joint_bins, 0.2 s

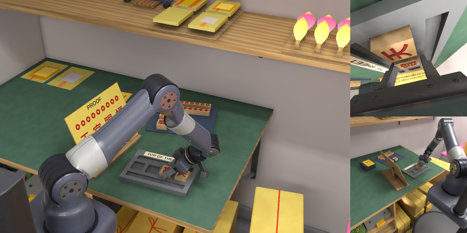R joints 32 67 72 36 74 34, 495 -117 41, -5 70 -71, -100 -7 0, 54. Torso joints 528. Base. Camera -640 -663 1109, 76 35 -55, 41 -91 0

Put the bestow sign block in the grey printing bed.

128 126 128 128 129 129 139 128 128 128 128
